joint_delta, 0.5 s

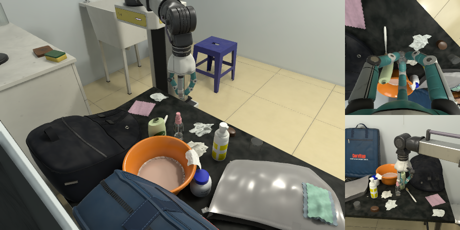R joints -60 164 164 0 -90 -35, 434 666 909, 0 0 -100, -9 100 0, 15, tips 0 -15 146, 14 8 146, -13 8 146. Torso joints 676. Camera 920 1086 1343, -55 -53 -64, -67 74 -3

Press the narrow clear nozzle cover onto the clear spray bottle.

R525532532496502426485t500515492i483489489m519490489
